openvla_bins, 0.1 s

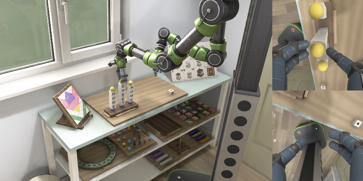R 135 -118 1832, -3 87 49, 41 -44 80, 43, tips 0 -31 145, 12 29 147, -12 29 146. L -91 -68 1800, 4 93 36, -43 -31 85, 33, tips 0 25 145, 12 -24 146, -12 -25 147. Base. Camera 1075, 3 -87 -49

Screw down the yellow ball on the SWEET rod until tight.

128 128 128 128 128 128 88 128 128 128 128 128 128 128 128 128 128 128 128 128 128 128 66 128 128 128 128 128 128 128 128 128 128 128 128
